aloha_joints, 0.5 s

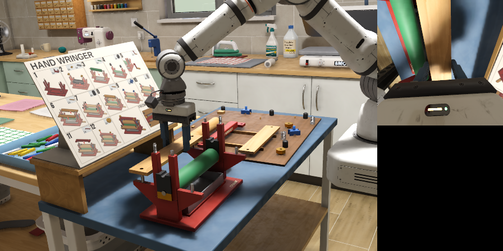R joints -44 40 84 -1 56 -51, 507 422 138, 1 0 -100, 100 8 1, 55. Torso joints 544. Base. Camera -148 1259 528, 56 -77 -30, -82 -57 -6
[-0.759, 0.697, 1.467, -0.009, 0.974, -0.885, 0.50, 0.544, 0.000, 0.000, 0.000]

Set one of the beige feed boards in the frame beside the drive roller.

[-0.757, 0.719, 1.468, -0.002, 0.959, -0.891, 0.41, 0.544, 0.000, 0.000, 0.000]
